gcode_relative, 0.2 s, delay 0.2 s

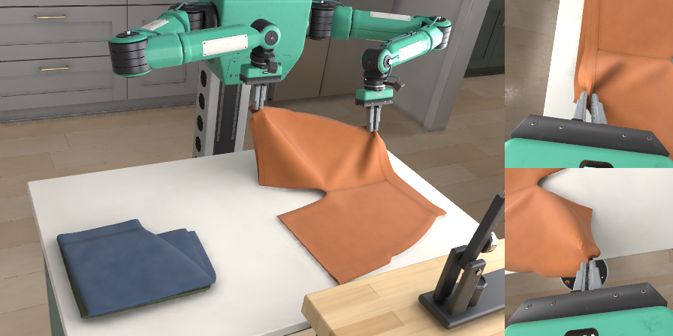R 409 -138 194, 8 0 -100, 2 -100 0, 4. L 497 235 122, 28 0 -96, 2 -100 0, 10. Base. Camera 1687 -862 885, -74 42 -53, 43 90 12

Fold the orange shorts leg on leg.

T1 G91 G1 X17.2 Y-0.1 Z20.1 A0.0 B1.3 C0.0 S5.1
T2 G91 G1 X8.3 Y0.1 Z12.5 A-0.1 B2.7 C0.0 S5.1
